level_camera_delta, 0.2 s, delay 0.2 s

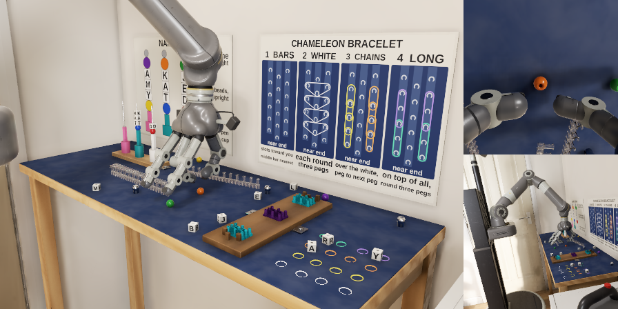R -76 302 900, -4 100 -5, -61 -6 -79, 24, tips 0 -25 158, 30 122 159, 0 22 160, -30 124 157. Base. Camera 336, 0 26 97, 100 0 0

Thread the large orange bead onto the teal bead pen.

R504510494501500500501t500500500i500503497m500501500r500500500 B500500500
